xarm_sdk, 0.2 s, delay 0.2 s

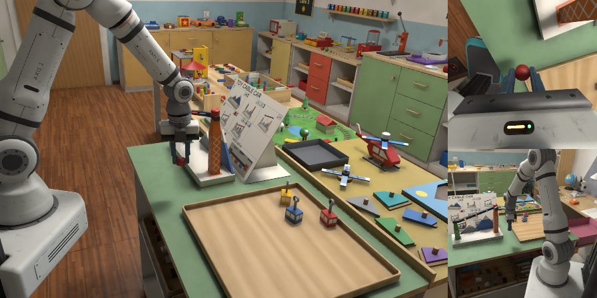R 373 -316 143, 0 -1 -100, 33 -94 1, 29. Base. Camera -596 -618 668, 89 15 -43, 19 -98 4
arm.set_servo_cartesian([373.0, -315.7, 142.8, 179.5, 0.3, 19.2])
arm.set_gripper_position(221)
base.move(0.0, 0.0, 0.0)

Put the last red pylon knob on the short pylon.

arm.set_servo_cartesian([468.4, -256.9, 183.6, 179.5, 0.3, 53.4])
arm.set_gripper_position(0)
